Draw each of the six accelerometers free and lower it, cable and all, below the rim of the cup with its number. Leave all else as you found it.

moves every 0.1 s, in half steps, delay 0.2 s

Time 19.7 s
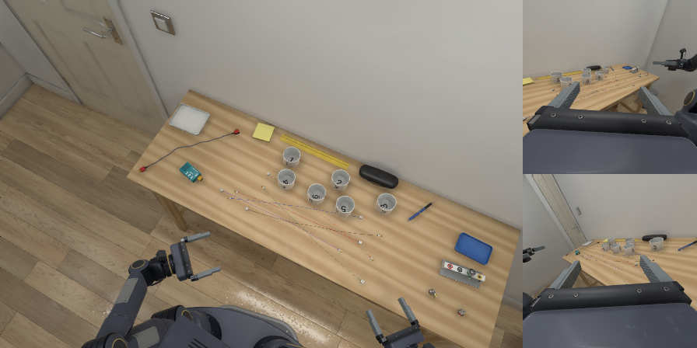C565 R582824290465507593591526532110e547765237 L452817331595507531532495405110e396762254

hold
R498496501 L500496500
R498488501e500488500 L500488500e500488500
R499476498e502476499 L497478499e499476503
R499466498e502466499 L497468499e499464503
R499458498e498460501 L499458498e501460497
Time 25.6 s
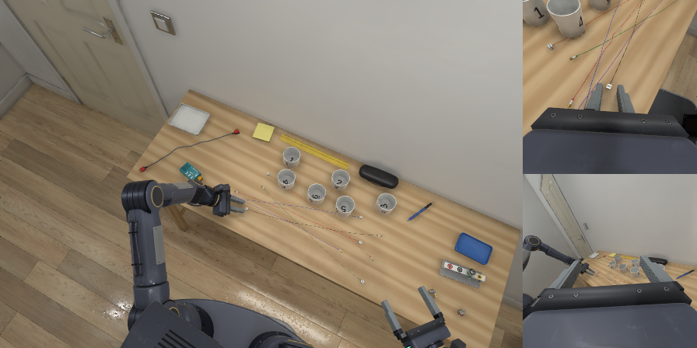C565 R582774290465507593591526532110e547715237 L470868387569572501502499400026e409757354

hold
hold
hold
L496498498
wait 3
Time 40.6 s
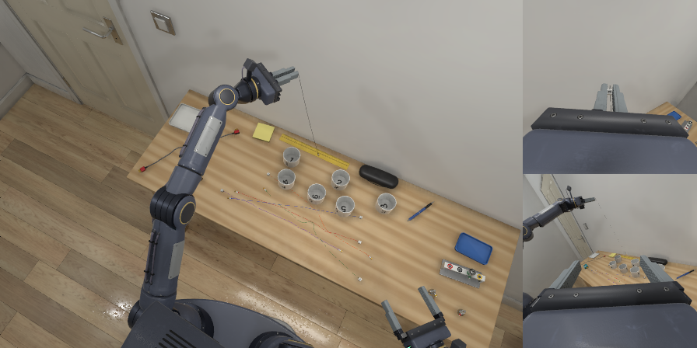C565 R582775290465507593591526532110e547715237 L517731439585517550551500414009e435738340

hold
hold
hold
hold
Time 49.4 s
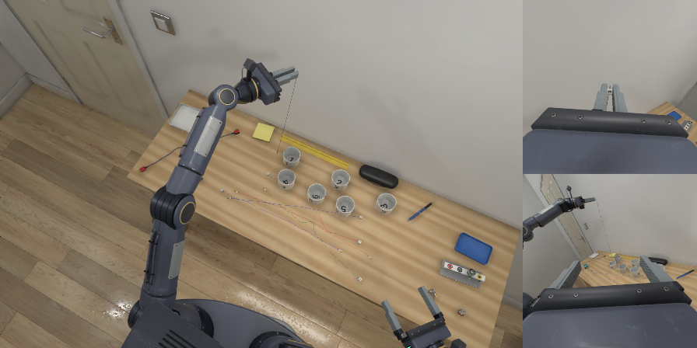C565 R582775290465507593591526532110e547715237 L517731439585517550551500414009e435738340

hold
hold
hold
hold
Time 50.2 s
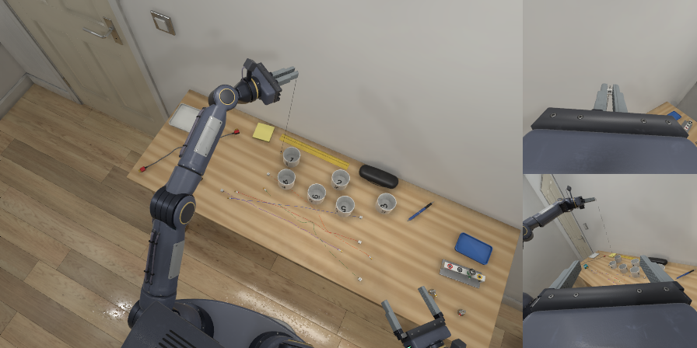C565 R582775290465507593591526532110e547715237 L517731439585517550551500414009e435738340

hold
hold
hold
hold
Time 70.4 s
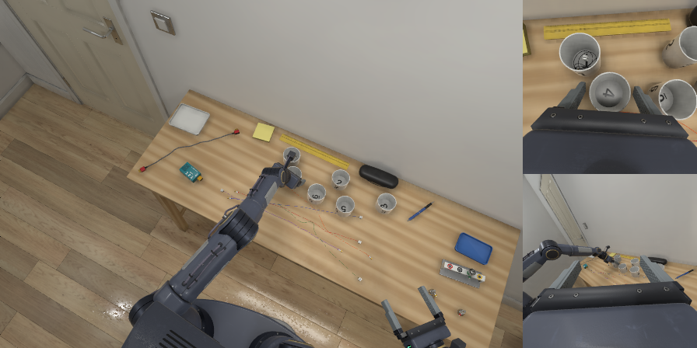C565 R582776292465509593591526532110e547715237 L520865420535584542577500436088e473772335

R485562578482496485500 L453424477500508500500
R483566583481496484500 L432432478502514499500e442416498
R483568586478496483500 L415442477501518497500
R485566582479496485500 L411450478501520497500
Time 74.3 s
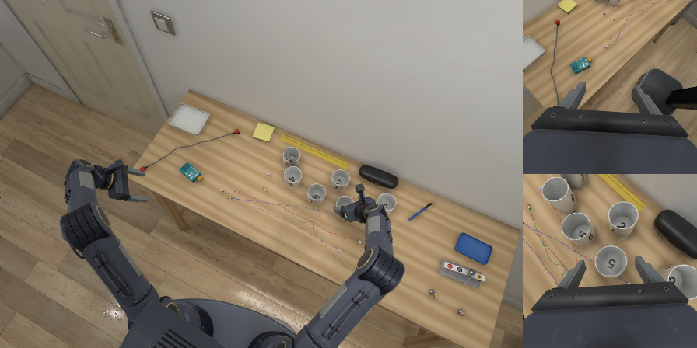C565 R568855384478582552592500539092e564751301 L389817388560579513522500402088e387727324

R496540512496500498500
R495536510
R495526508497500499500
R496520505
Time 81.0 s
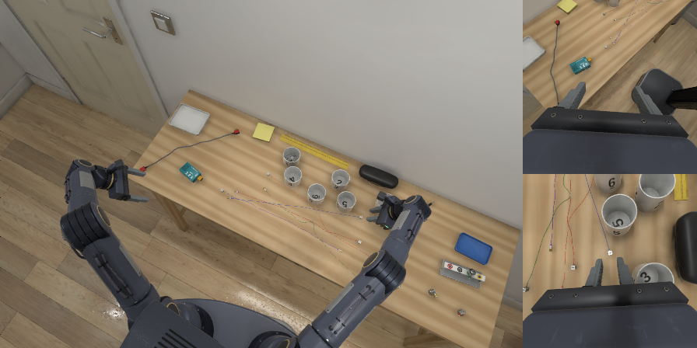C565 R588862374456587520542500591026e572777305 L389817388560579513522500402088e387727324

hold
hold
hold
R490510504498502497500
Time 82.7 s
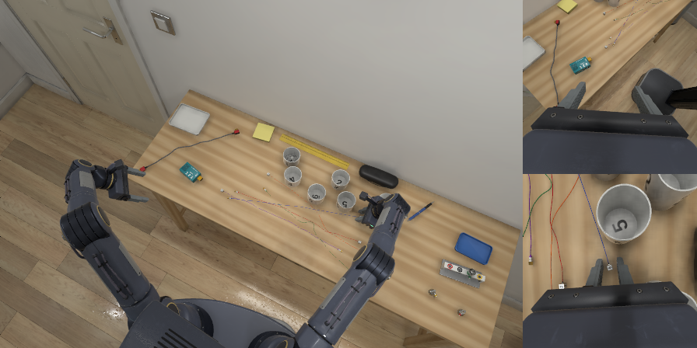C565 R581874378465592517544500590011e566779310 L389817388560579513522500402088e387727324

hold
hold
R501498497500500500497
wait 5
R498474497501502502500
R497446492500502504500
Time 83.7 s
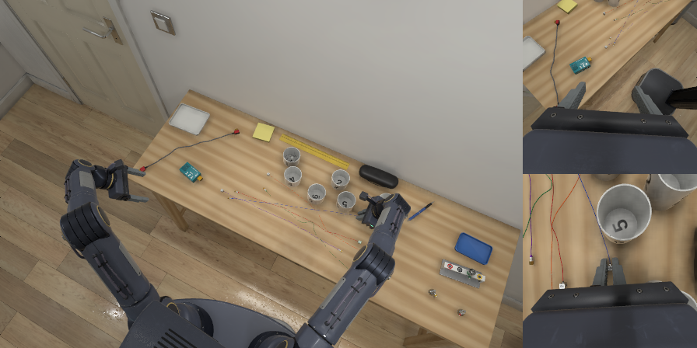C565 R581874378465592517544500590009e567778310 L389817388560579513522500402088e387727324

R498420489503502505500
R497412488503502505500
R497400488503504505500
R496400486501506506500
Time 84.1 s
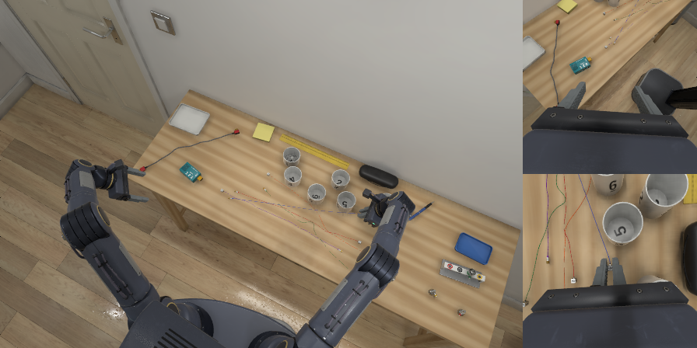C565 R581862376463591519545499589009e567771308 L389817388560579513522500402088e387727324

R497396488501506506500
R495398489501506506500
R495396489504508507500
R495400489503508505500
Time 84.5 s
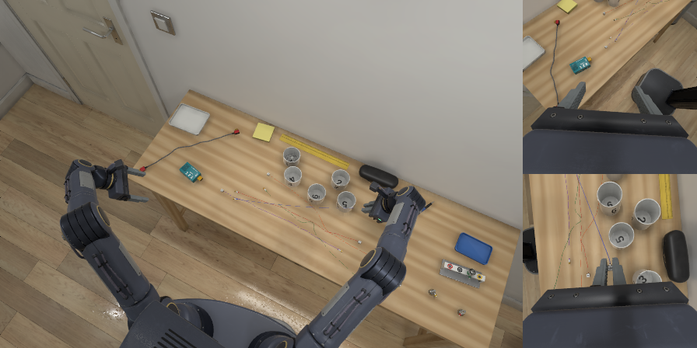C565 R580840374460589522549500587009e566756301 L389817388560579513522500402088e387727324

R495398489503510505500
R495400489503510505500
R496402490503510505500
R496400490503510505500
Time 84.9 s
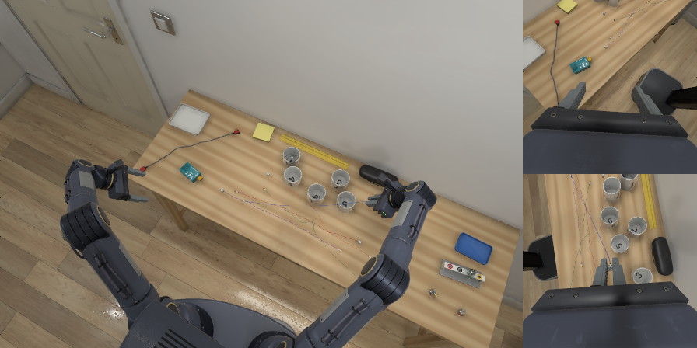C565 R579816372459587528556499583009e563741292 L389817388560579513522500402088e387727324

R496402490503510505500
R496402493503512505500
R494408494503512505500
R497408495503512505500
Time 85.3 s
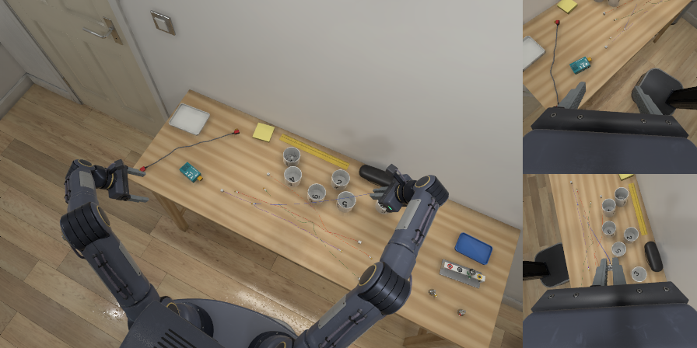C565 R579797371458585533561499579009e560735287 L389817388560579513522500402088e387727324

R497412495503512505500
R496414498506514506500
R496420498505514504500
R496424498505512504500
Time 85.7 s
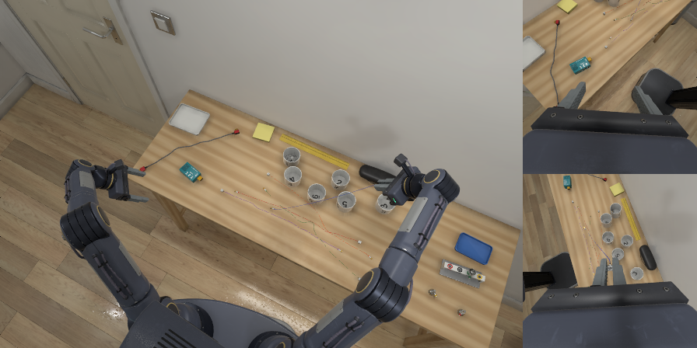C565 R578778370459582539569500573009e557730283 L389817388560579513522500402088e387727324

R489432497505512504500
R477438500505512504500
R454446505505512504500
R431456510505512504500
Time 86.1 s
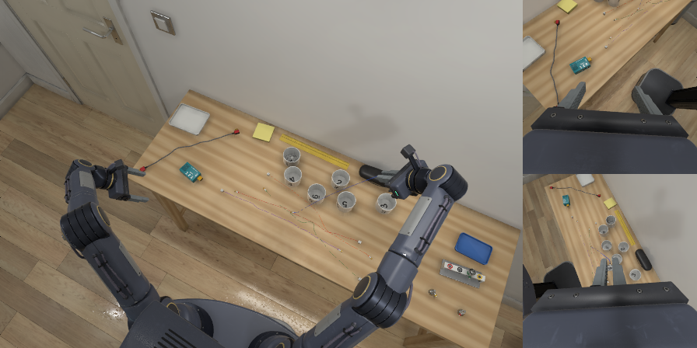C565 R575761370461579547576500565009e554725279 L389817388560579513522500402088e387727324

R419468513505514504500
R420484514505512504500
R422492518505512504500
R427492522505512504500
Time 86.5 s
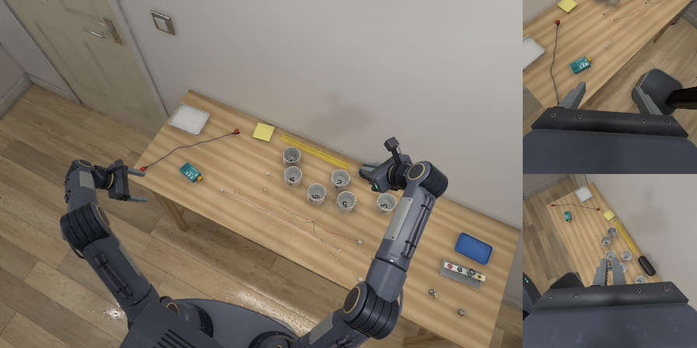C565 R561754373463577552582500558009e548720274 L389817388560579513522500402088e387727324

R429490523507510503500 L501498497
R434492522506510501500
R439490523505510504500
R446486524505508504500
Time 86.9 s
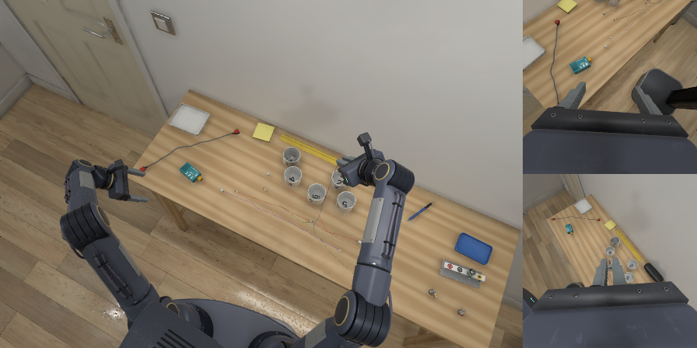C565 R545753378466574558586500551009e543716270 L389817388560579513522500402088e387727324

R458456524507508503500
R470424523506508501500
R486412523506506501500
R498416523507506503500
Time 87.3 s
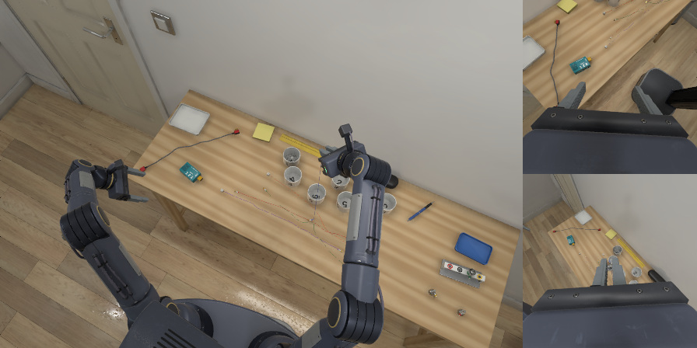C565 R534744385469571563590500545009e538715271 L389817388560579513522500402088e387727324

R507438519505504504500
R512462516505504504500
R517484513507502503500
R518496510507502503500
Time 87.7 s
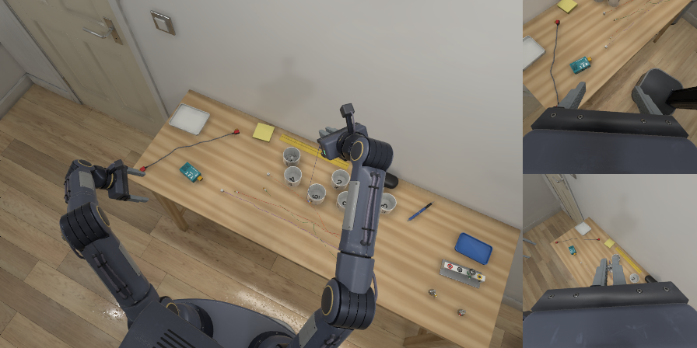C565 R535730390469568567591500541009e537717278 L389817388560579513522500402088e387727324

R516500511
R515502512
R515504517
R515502517
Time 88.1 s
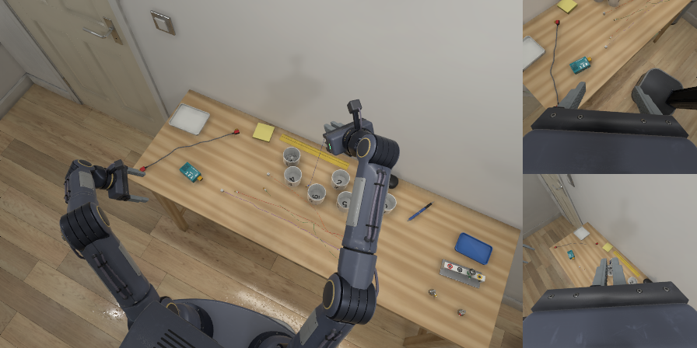C565 R538730393469566569591500541009e538718281 L389817388560579513522500402088e387727324

R515502517
R514502515
R510500508502500499500
R503500501
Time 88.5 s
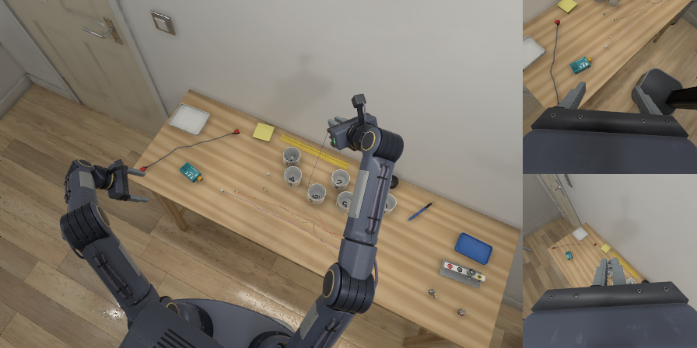C565 R541731397469566569591500541009e538721287 L389817388560579513522500402088e387727324

hold
hold
hold
hold
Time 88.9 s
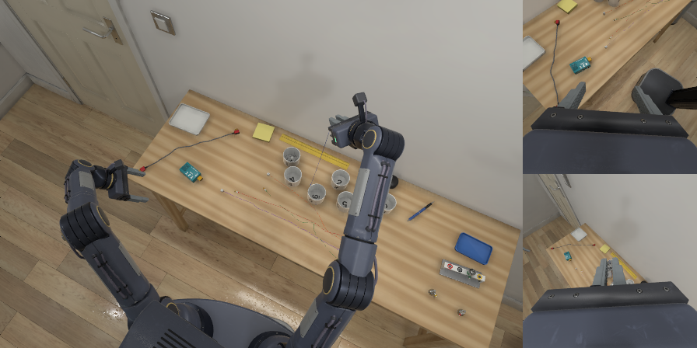C565 R541731398469565569591500541009e538721287 L389817388560579513522500402088e387727324

hold
hold
hold
hold
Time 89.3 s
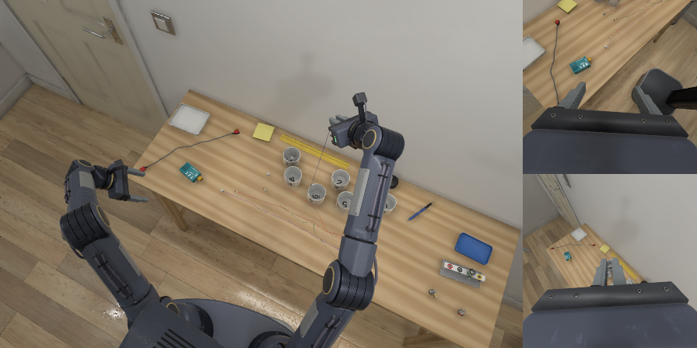C565 R541731398469565569591500541009e538721287 L389817388560579513522500402088e387727324

hold
hold
hold
hold
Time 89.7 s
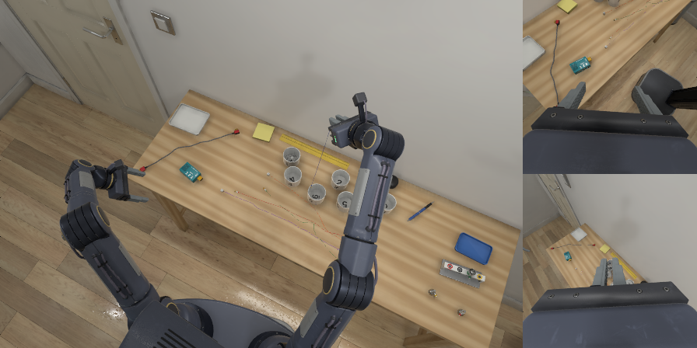C565 R541731398469565569591500541009e538721287 L389817388560579513522500402088e387727324

hold
hold
hold
hold
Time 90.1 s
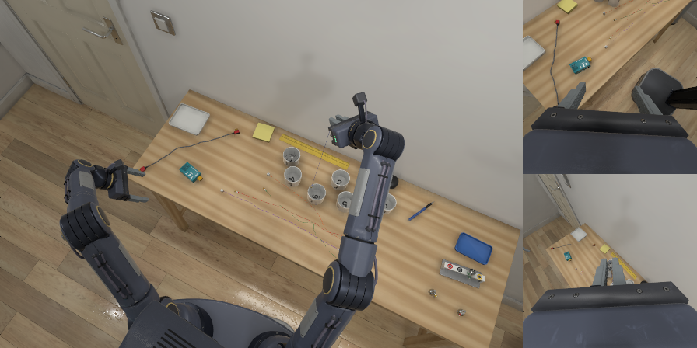C565 R541731398469565569591500541009e538721287 L389817388560579513522500402088e387727324

hold
R485516509
R467534523
R458544531
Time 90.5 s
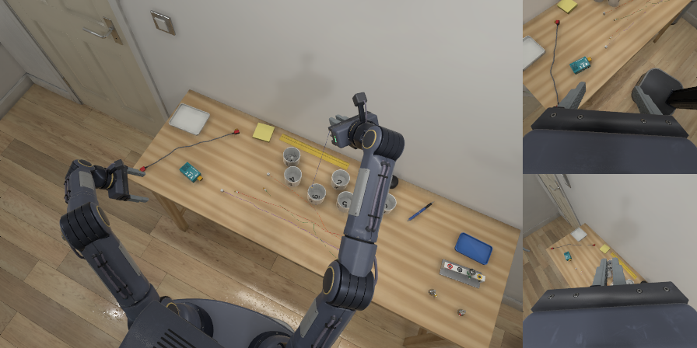C565 R540732399469565569591500541009e538721287 L389817388560579513522500402088e387727324

R460542530
R474544519
R492540503
R526528477
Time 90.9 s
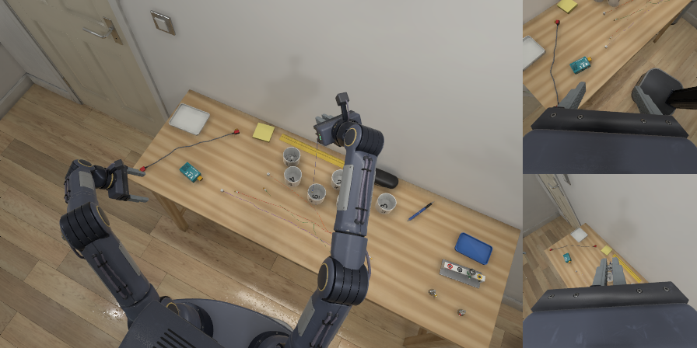C565 R532741405469566569591500541009e536722289 L389817388560579513522500402088e387727324

R553516456
R561508450
R553508456
R533510473
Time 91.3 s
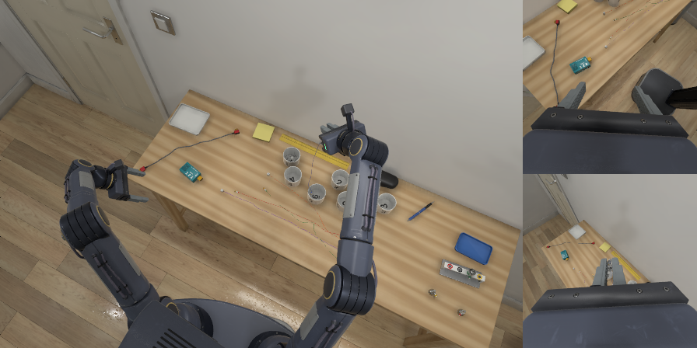C565 R540747399469565569591500541009e540719282 L389817388560579513522500402088e387727324

R510514489
R494526501
R486536508
R488542507497498499500
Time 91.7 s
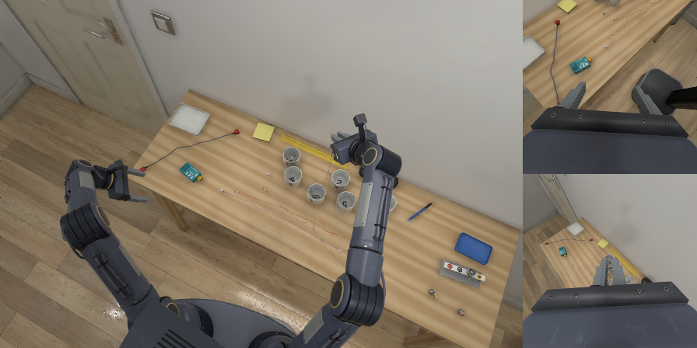C565 R544750396469565569591500541009e542719279 L389817388560579513522500402088e387727324

R492544503496498498500
R496540500496498498500
R496534500e510508508
R497534499497498499500
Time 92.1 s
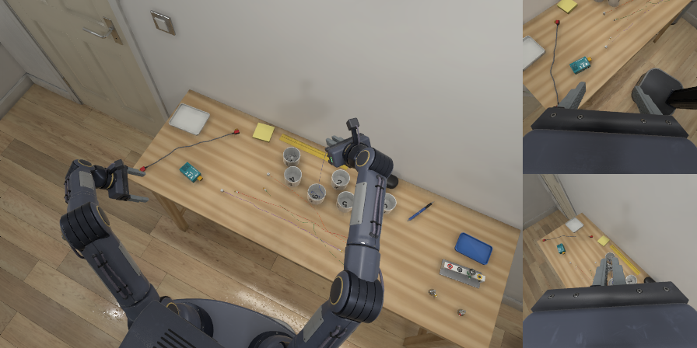C565 R542759397469567568591500542009e542720281 L389817388560579513522500402088e387727324

R500532500497498499500
R497530499497498499500
R499532498497498499500
R499532498
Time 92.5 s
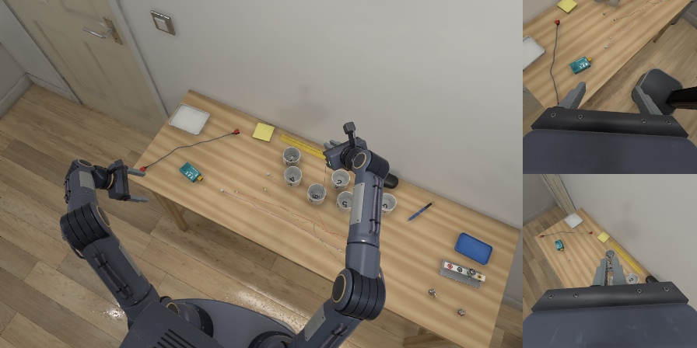C565 R541767398469569565590500543009e543721283 L389817388560579513522500402088e387727324

R501532497497500499500
R501532497496498498500
R501532497
R501532497497498499500
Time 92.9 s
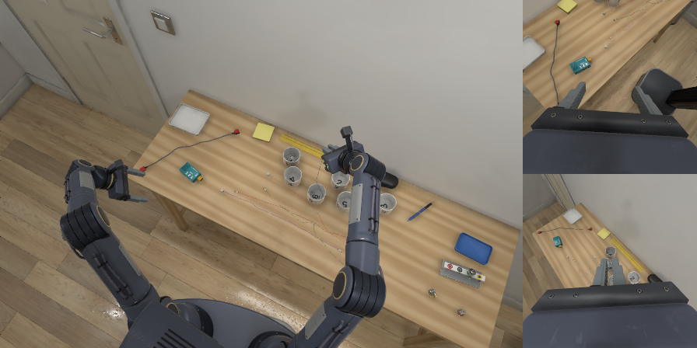C565 R541774398469570564590500544009e544722284 L389817388560579513522500402088e387727324

R502532496496498498500
R504532495
R503532493499498498500
R503532493497498499500
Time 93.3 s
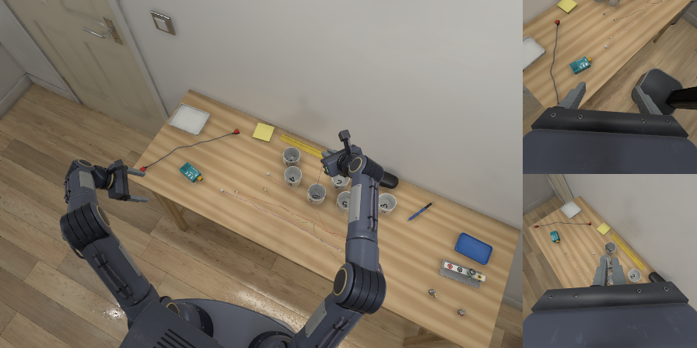C565 R541782398469572562589500545009e545724286 L389817388560579513522500402088e387727324

R504532495
R506532494497500499500
R506532494496498498500
R502532496
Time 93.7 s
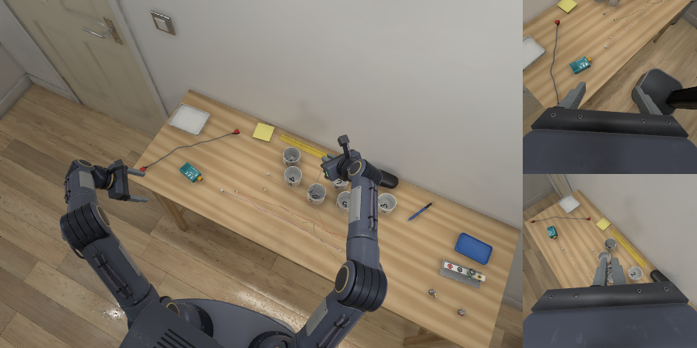C565 R542789397469574560589500546009e546725287 L389817388560579513522500402088e387727324

R502538496496498498500
R502540496496498498500
R502548496496498498500
R501554497496498498500
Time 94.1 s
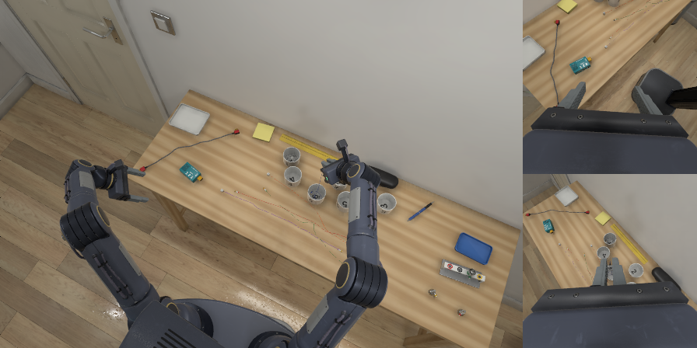C565 R542796397469576558588500547009e546727289 L389817388560579513522500402088e387727324

R501560497496496498500
R499564498496496498500
R499568498495496496500
R501570497495496496500
